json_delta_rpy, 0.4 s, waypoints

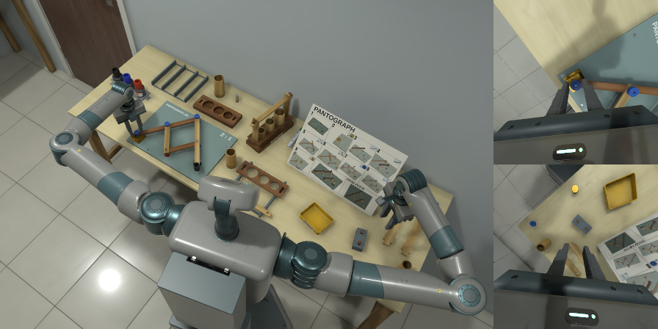R 390 -459 203, 0 0 -100, 84 54 0, 36. L 526 644 55, 0 1 -100, 80 -60 0, 34. Base. Camera -391 -222 1534, 52 19 -83, 35 -94 0

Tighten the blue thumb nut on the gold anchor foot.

{"right": {"position": {"x": 0.0, "y": 0.2, "z": 0.1}, "rotation": {"roll": -0.2, "pitch": -0.1, "yaw": -0.2}}, "left": {"position": {"x": -0.1, "y": -0.5, "z": 0.7}, "rotation": {"roll": 0.2, "pitch": -0.3, "yaw": 40.9}}, "base": {"forward": -0.1, "left": -0.1, "turn_left": 0.0}}
